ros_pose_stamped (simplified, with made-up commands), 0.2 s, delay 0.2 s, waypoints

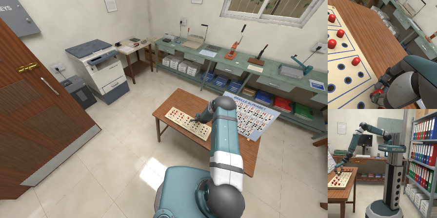R 656 7 53, 0 0 -100, 100 -2 0, 7, tips 15 36 124, 22 58 125, 3 58 126. Base. Camera 15 190 962, 62 14 -78, 22 -98 0
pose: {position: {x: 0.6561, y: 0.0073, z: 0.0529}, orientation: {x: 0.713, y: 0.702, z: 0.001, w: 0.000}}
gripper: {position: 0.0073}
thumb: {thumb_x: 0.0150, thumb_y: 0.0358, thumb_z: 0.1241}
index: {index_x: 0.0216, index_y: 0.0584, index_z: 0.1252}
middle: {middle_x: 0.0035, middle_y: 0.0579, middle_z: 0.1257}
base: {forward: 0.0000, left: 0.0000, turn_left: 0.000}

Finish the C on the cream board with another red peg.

pose: {position: {x: 0.6549, y: 0.0072, z: 0.0449}, orientation: {x: 0.713, y: 0.701, z: 0.001, w: 0.001}}
gripper: {position: 0.0000}
thumb: {thumb_x: 0.0145, thumb_y: 0.0378, thumb_z: 0.1236}
index: {index_x: 0.0211, index_y: 0.0564, index_z: 0.1247}
middle: {middle_x: 0.0040, middle_y: 0.0564, middle_z: 0.1252}
base: {forward: 0.0000, left: 0.0000, turn_left: -0.001}
